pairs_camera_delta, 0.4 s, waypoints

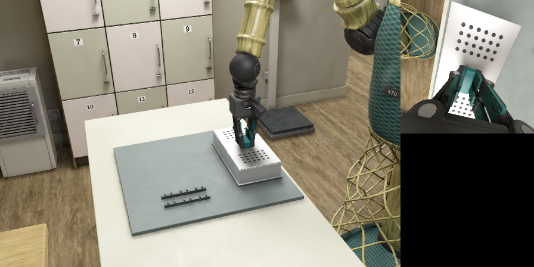R 136 17 1351, 5 87 48, -96 17 -21, 20. Base. Camera 763, -4 -87 -48

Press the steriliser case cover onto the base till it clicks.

position x=+0 y=-2 z=-1 rotation rx=-0.2 ry=+0.0 rz=+0.0 grip=-6 | base forward=+0 left=+0 turn_left=+0.0
